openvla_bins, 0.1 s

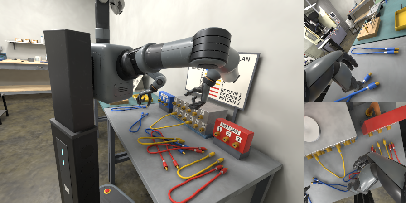R 205 -8 825, -78 28 56, 35 94 2, 48, tips 17 15 124, 26 79 125, 6 79 125, -13 40 67. L -62 17 1129, -13 94 31, 95 20 -22, 48, tips 17 -14 124, 26 -79 125, 6 -79 125, -13 -40 66. Base. Camera 1279, 8 -95 -30

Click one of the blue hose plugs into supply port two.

128 128 128 128 128 128 127 128 128 128 128 128 128 128 128 128 128 128 128 132 136 128 127 135 129 127 128 128 128 128 128 128 128 128 128 128 128 128 128 128 128
